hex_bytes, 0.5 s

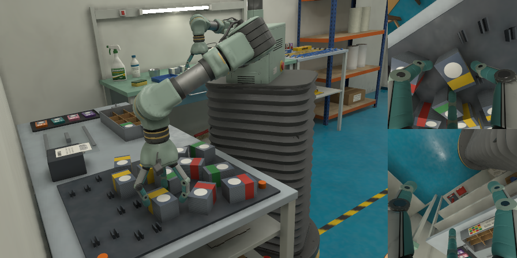R 16 278 1668, 0 100 0, -55 0 -83, 142, tips 0 -82 147, 71 41 147, -71 41 147. L -108 419 693, 0 100 0, -82 0 -57, 84, tips 0 48 147, 44 -25 146, -44 -25 146. Base. Camera 478, -3 34 94, 100 8 0

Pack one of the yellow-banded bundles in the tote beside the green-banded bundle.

8008008008008008000008008008008008008008008008007FE7FF8338008008008EE8007867F37978437FD8688437FD800800800
